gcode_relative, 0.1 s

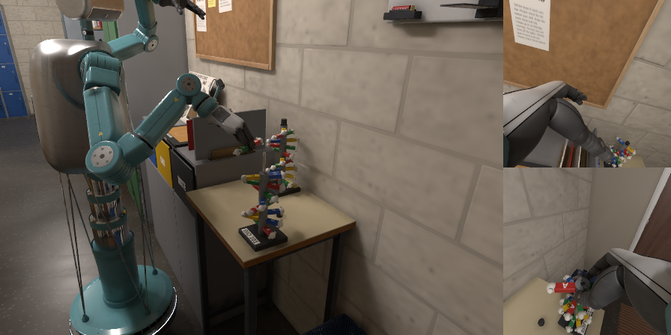R 369 -532 302, 57 5 -82, 8 -100 0, 13, tips 15 27 124, 16 65 125, 6 45 64. L 432 51 666, 31 -78 -55, -92 -39 3, 96, tips 15 12 123, 21 -106 124, 4 -106 125. Base. Camera -50 -1303 595, 45 81 -38, 87 -49 0

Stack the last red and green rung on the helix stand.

T1 G91 G1 X0.9 Y-12.1 Z5.6 A0.3 B-0.1 C-3.0 S0.0
